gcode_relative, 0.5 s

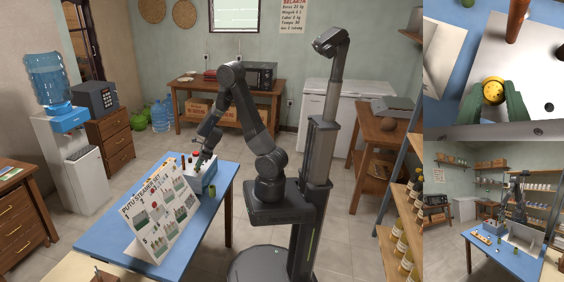R 407 -270 162, 47 -2 -88, -4 -100 0, 27. Base. Camera 368 1012 998, -3 -88 -47, -100 6 -4

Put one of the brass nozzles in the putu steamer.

G91 G1 X0.1 Y-0.4 Z-21.0 A0.0 B0.0 C0.0 S0.4
